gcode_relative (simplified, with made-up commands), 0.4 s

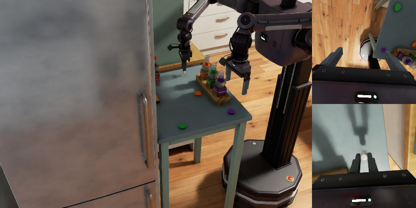R 401 -402 924, 0 0 -100, -29 -96 0, 17. L 488 215 1195, 0 0 -100, 0 -100 0, 110. Base. Camera 1314 1222 2058, -32 -73 -60, -91 42 -3

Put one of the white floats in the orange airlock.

T1 G91 G1 X0.1 Y35.1 Z79.8 A0.5 B0.0 C11.5 S13.3
